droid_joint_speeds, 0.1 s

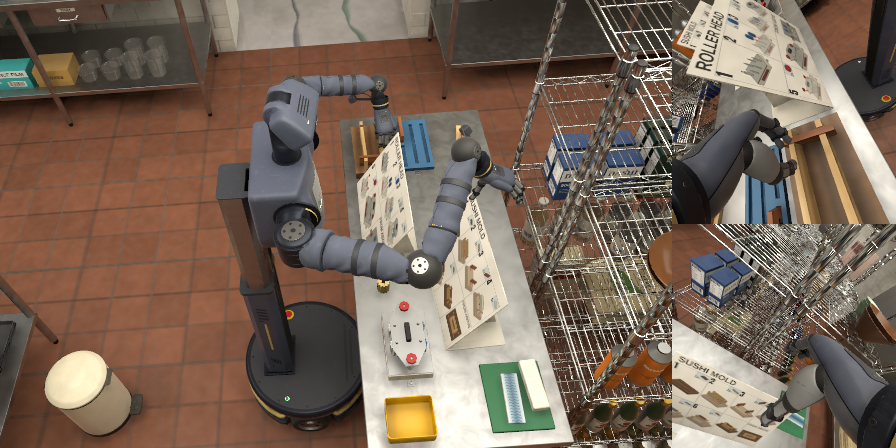R joints 95 25 -67 90 -119 97 -123, 607 -84 488, 0 0 -100, 100 0 0, 96, tips 15 -12 123, 21 106 124, 4 106 125, -13 107 122, -28 104 102. L joints -22 66 16 89 97 -80 -86, 345 509 130, -5 13 -99, -27 95 14, 25, tips 16 -26 124, 23 -67 125, 6 -66 125, -10 -40 66, -21 -39 60. Torso joints 895. Base. Camera 196 -1121 1758, -2 61 -79, 100 -4 -5

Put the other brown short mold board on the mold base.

[0.00, 0.00, 0.00, 0.01, 0.00, 0.00, 0.00, 0.00, 0.000, 0.000, 0.000, 0.000, 0.000, 0.000, 0.000, 0.000, 0.000, 0.000, 0.000, 0.000, 0.000, 0.000, 0.000, 0.05, -0.07, 0.12, -0.23, -0.04, 0.22, 0.35, 0.74, 0.000, 0.000, 0.000, 0.000, 0.000, 0.000, 0.000, 0.000, 0.000, 0.000, 0.000, 0.000, 0.000, 0.000, 0.000, 0.000, 0.000, 0.000, 0.00]
